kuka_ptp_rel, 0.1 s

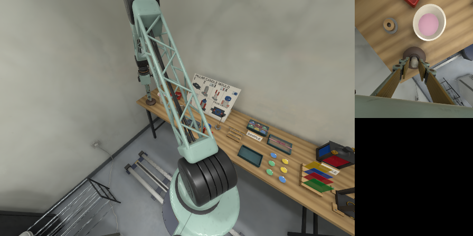R joints 28 54 87 0 39 -79, 806 -419 864, 0 0 -100, -77 64 0, 35. Torso joints 159. Camera 28 148 1586, 40 -52 -75, -79 -61 0

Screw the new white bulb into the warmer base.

PTP_REL {A1 0.00, A2 0.01, A3 -0.02, A4 -0.01, A5 0.04, A6 -8.85}
